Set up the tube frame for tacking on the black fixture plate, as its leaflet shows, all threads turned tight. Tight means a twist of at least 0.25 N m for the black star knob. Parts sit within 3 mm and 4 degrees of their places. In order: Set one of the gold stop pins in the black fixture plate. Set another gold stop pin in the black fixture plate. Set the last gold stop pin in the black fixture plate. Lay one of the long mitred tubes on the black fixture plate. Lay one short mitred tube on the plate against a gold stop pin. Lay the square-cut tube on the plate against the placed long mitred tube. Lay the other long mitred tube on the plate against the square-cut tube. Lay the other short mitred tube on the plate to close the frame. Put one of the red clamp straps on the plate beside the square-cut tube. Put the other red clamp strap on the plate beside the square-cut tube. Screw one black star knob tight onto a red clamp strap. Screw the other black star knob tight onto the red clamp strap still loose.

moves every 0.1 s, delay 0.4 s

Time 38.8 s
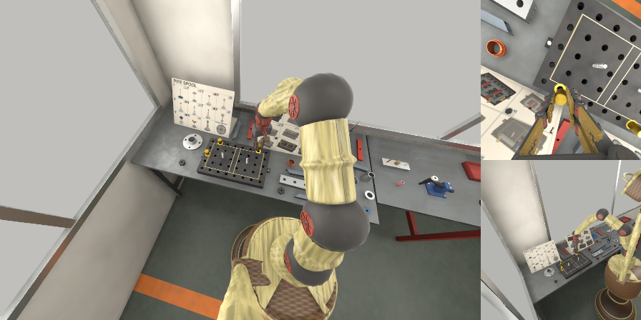C561 R528695383500600500404500474023e539553307

R501503498
R501503499
R501503499
R501504499
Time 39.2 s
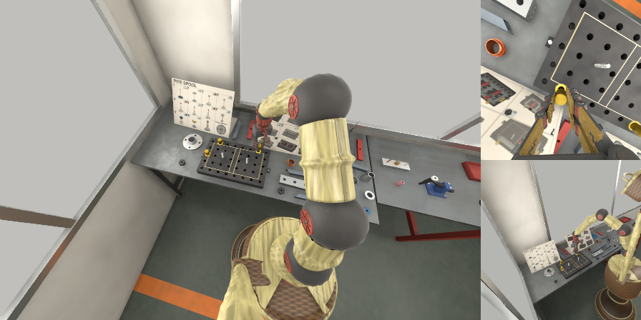C561 R529697383500600500404500474023e539554308

R500504499
R500504499
R501503499
R501503499
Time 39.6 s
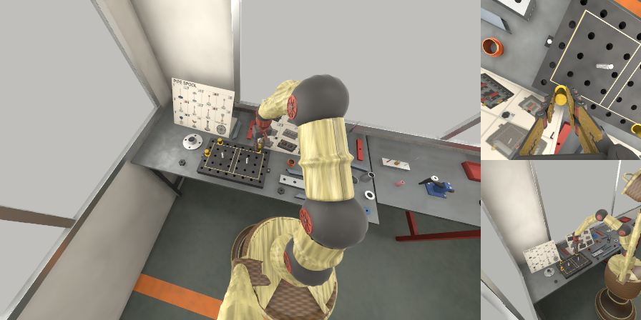C561 R529699383500600500404500474023e539555309

R501503499
R501504499
hold
R501501499
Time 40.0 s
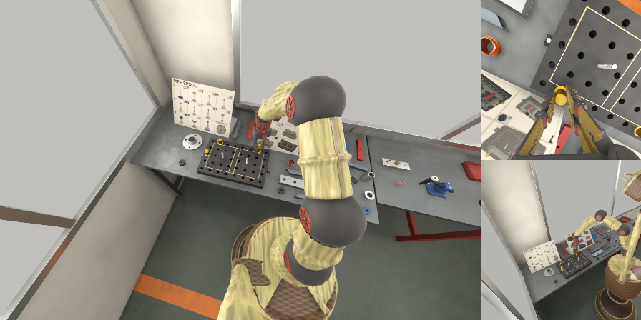C561 R529702383500600500404500474023e539556310

hold
hold
R501500498
R501499498500500500517
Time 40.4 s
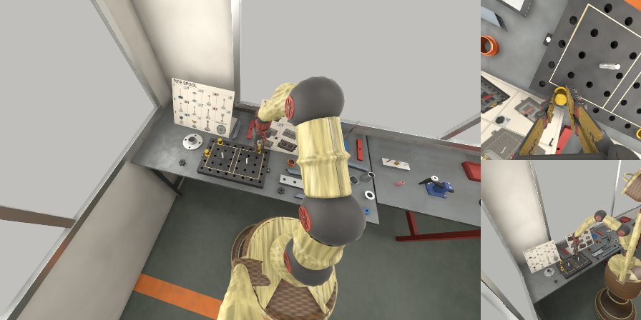C561 R529703383500600500404500474023e539557311

hold
hold
hold
hold
R501498499
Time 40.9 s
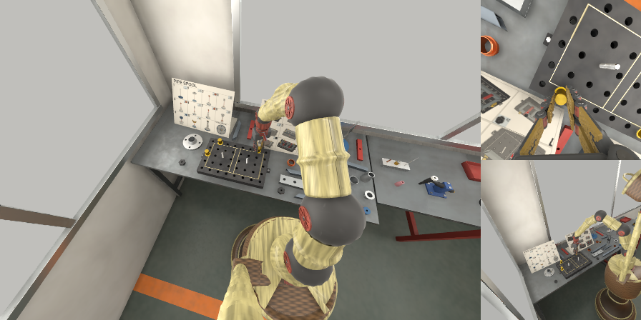C561 R529703383500600500404500474023e539557311

hold
hold
hold
hold
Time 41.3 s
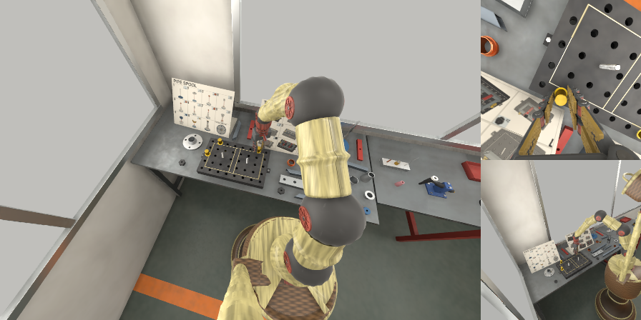C561 R529703383500600500404500474034e539557311

R501492499
R501485499500500500505
R501476499
R503471497500501500500
R513471493500506500500
R526476487499512500500
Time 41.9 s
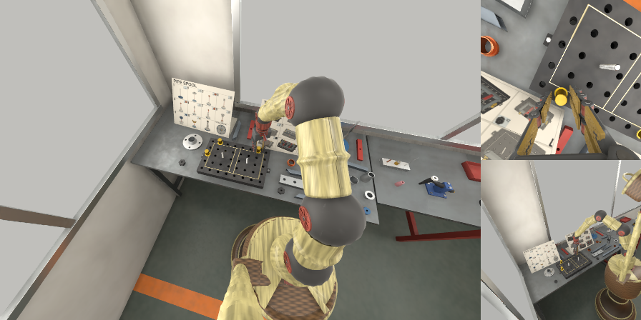C561 R529703382500600500404500474040e539557311

R542483480499521501500
R552488474500530500500
R558493470500537500500
R558496470500540499500
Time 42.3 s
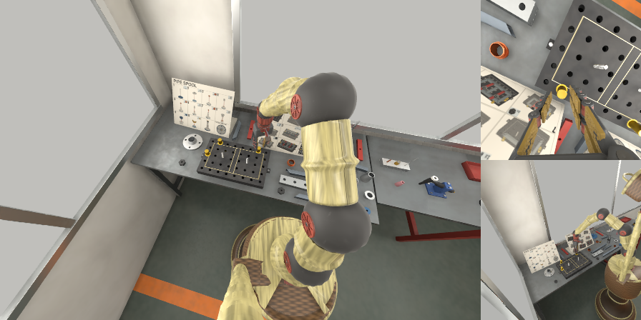C561 R531693382500600500403500476042e541551305

R557498471499542499500
R555499472499542499500
R554499473499542499500
R553499473500542499500
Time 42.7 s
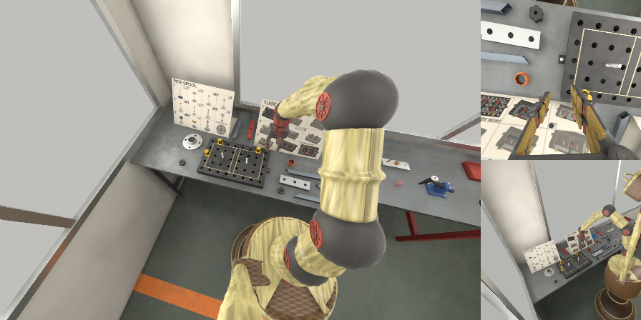C561 R549688372499600500401499515045e549545297

R554500472500543499500
R555503472499543499500
R556507472499542499500
R555513472499540499500
